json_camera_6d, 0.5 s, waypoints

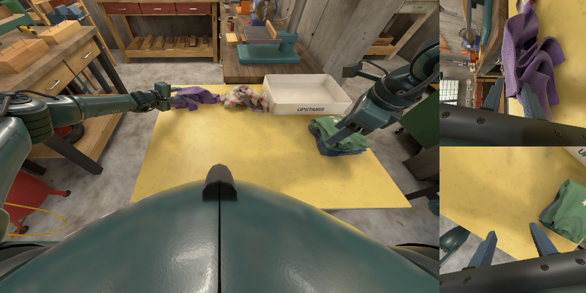R 314 -37 401, -7 46 89, 67 -64 38, 58. L -196 -251 709, 48 -42 77, -20 80 56, 32. Base. Head 0 54. Camera 1324, 0 -58 -81
{"right": {"position": [0.314, -0.037, 0.401], "rotation": [-0.741, -0.620, 0.257, 0.667, -0.638, 0.384], "gripper": 0.058}, "left": {"position": [-0.196, -0.251, 0.709], "rotation": [0.853, 0.427, -0.300, -0.203, 0.801, 0.563], "gripper": 0.032}, "base": [0.000, 0.000, 0.000], "head": [-0.001, 0.948]}

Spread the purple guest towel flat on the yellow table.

{"right": {"position": [0.314, -0.037, 0.401], "rotation": [-0.741, -0.620, 0.257, 0.667, -0.638, 0.385], "gripper": 0.058}, "left": {"position": [-0.196, -0.251, 0.710], "rotation": [0.853, 0.427, -0.300, -0.203, 0.802, 0.562], "gripper": 0.016}, "base": [0.000, 0.000, 0.000], "head": [-0.001, 0.947]}
